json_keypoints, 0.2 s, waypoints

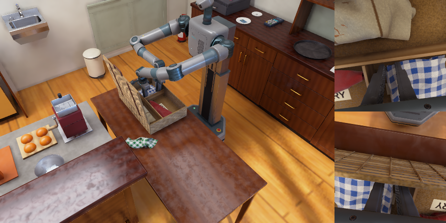R 461 -85 32, 10 0 -99, 0 100 0, 22. L 584 -83 35, -5 0 -100, 0 -100 0, 22. Base. Camera 1285 1270 1403, -39 -58 -71, -82 57 -1
{"right": {"points": [449.0, -84.9, 151.8, 461.2, -106.2, 32.5, 461.1, -64.6, 32.3]}, "left": {"points": [590.6, -83.1, 154.4, 584.2, -104.1, 34.6, 584.1, -62.4, 34.6]}, "base": [0.0, 0.0, 0.000]}

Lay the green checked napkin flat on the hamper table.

{"right": {"points": [449.0, -81.2, 152.1, 460.8, -102.5, 32.7, 460.6, -60.9, 32.5]}, "left": {"points": [590.4, -78.9, 155.5, 584.3, -100.0, 35.6, 584.1, -58.3, 35.6]}, "base": [0.0, 0.2, 0.000]}
